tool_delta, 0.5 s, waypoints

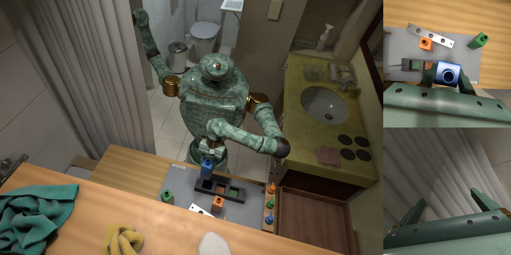R -401 539 1093, -70 -14 -70, -70 35 63, 110. L 93 954 574, -15 92 -35, -91 1 41, 47. Base. Camera 1213, 1 76 65, 100 -2 0

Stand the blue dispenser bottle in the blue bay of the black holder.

R500500500 L458488583506499484495
